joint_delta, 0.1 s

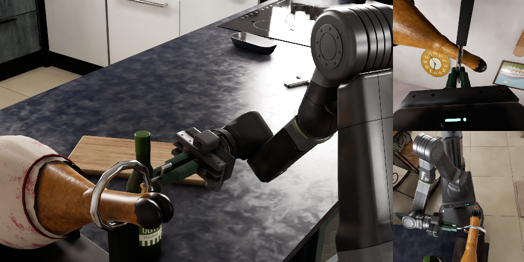R joints 38 30 108 -106 -104 27, 469 -37 305, 30 95 0, -93 29 -23, 8. Torso joints 518. Camera 31 726 834, 40 -80 -45, -89 -45 2

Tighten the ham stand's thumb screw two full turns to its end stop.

R501499500499500617492
